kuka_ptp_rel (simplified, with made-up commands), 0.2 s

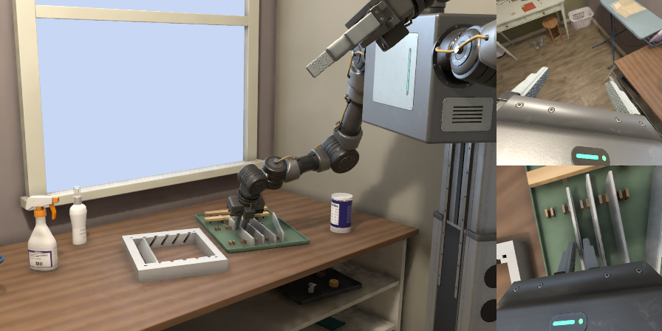R joints -3 32 -12 94 -8 -87 -77, 397 -504 44, 8 -50 -86, -99 -16 0, 16. L joints 14 107 15 130 -65 -8 -56, 474 496 610, 79 7 -61, -9 -97 -23, 110. Torso joints 839. Base. Camera 742 1266 630, -20 -96 -21, -98 20 1

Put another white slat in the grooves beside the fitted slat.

R: PTP_REL {A1 0.06, A2 0.12, A3 -0.25, A4 -0.73, A5 0.06, A6 0.73, A7 0.17}
L: PTP_REL {A1 0.17, A2 -0.05, A3 -0.04, A4 0.06, A5 -0.11, A6 0.03, A7 0.02}
